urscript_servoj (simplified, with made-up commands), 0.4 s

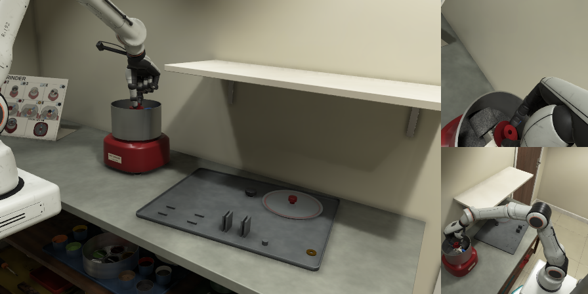R joints -9 23 94 12 35 -40, 716 169 1052, -3 1 -100, 90 43 -3, 13, tips 22 42 177, 22 90 178, 10 63 89, -14 60 80, -31 59 72. Torso joints 569. Base. Camera -279 -826 1355, 81 49 -32, 54 -84 5
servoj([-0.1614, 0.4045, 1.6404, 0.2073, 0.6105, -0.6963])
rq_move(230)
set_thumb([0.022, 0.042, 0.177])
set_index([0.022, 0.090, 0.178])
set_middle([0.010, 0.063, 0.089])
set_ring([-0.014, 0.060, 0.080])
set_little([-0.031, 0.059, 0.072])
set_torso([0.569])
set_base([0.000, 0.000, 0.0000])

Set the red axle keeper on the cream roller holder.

servoj([-0.1625, 0.4142, 1.6535, 0.2280, 0.5838, -0.7045])
rq_move(255)
set_thumb([0.022, 0.052, 0.174])
set_index([0.023, 0.080, 0.175])
set_ring([-0.014, 0.061, 0.080])
